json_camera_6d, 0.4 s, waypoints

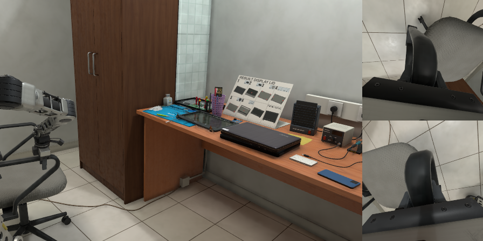R -700 224 1555, -19 86 48, 55 50 -67, 39. L -866 252 1450, -2 81 58, -56 -49 67, 39. Base. Camera 1320, 4 -96 -29
{"right": {"position": [-0.700, 0.224, 1.555], "rotation": [0.811, -0.138, 0.568, 0.552, 0.500, -0.667], "gripper": 0.039}, "left": {"position": [-0.866, 0.252, 1.450], "rotation": [-0.830, 0.314, -0.461, -0.558, -0.492, 0.669], "gripper": 0.039}, "base": [0.000, 0.000, 0.000]}

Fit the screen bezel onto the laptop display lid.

{"right": {"position": [-0.695, 0.228, 1.555], "rotation": [0.811, -0.142, 0.567, 0.555, 0.496, -0.668], "gripper": 0.029}, "left": {"position": [-0.867, 0.251, 1.451], "rotation": [-0.830, 0.315, -0.460, -0.557, -0.492, 0.669], "gripper": 0.029}, "base": [0.003, 0.000, -0.021]}
